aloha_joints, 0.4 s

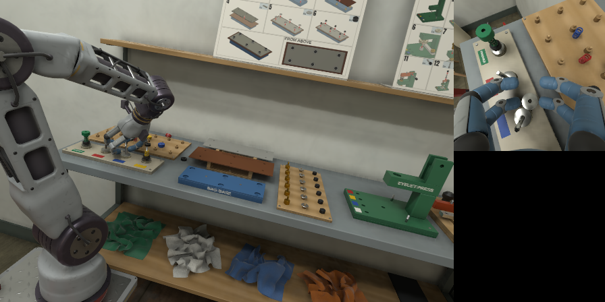R joints 21 -21 131 36 76 -9, 570 46 16, 17 54 -82, 93 -37 -6, 29, tips 18 -23 131, 18 23 130, -18 23 131, -18 -23 131. Torso joints 52. Base. Camera -172 -417 379, 92 14 -36, 21 -97 15
[0.367, -0.365, 2.284, 0.625, 1.323, -0.157, 0.23, 0.018, -0.023, 0.131, 0.018, 0.023, 0.130, -0.018, 0.023, 0.131, -0.018, -0.023, 0.131, 0.052, 0.000, 0.000, 0.000]

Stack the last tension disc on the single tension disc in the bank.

[0.366, -0.364, 2.286, 0.625, 1.320, -0.158, 0.15, 0.018, -0.018, 0.131, 0.018, 0.018, 0.130, -0.018, 0.018, 0.131, -0.018, -0.018, 0.131, 0.052, 0.000, 0.000, 0.000]
